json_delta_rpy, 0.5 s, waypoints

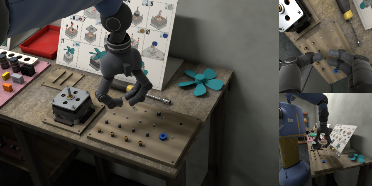R 769 -62 68, -2 -1 -100, 94 34 -2, 12, tips 0 -18 159, 15 17 160, -15 16 160. Camera 787 -917 766, 2 79 -62, 99 -9 -7

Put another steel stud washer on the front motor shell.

{"arm": {"position": {"x": 98.6, "y": -8.9, "z": -30.0}, "rotation": {"roll": -0.2, "pitch": -0.8, "yaw": -15.7}, "thumb": {"thumb_x": 0.0, "thumb_y": 0.5, "thumb_z": 0.0}, "middle": {"middle_x": 0.0, "middle_y": 0.3, "middle_z": 0.2}}}
